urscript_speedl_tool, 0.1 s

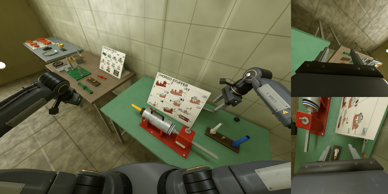R 424 468 383, -24 97 8, 32 0 95, 56. L -408 439 372, -30 90 32, -93 -35 9, 72. Base. Head -2 46. Camera 731, 0 72 69, 100 0 0

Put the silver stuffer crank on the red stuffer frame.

speedl(in_tool([-0.136, 0.182, 0.106, -0.05, -0.06, 0.18]), a=5) # right
rq_move(125) # right
speedl(in_tool([-0.004, -0.003, 0.000, 0.00, 0.00, 0.00]), a=5) # left
rq_move(88) # left
set_base([0.000, 0.000, 0.00])
set_head([0.00, 0.00])
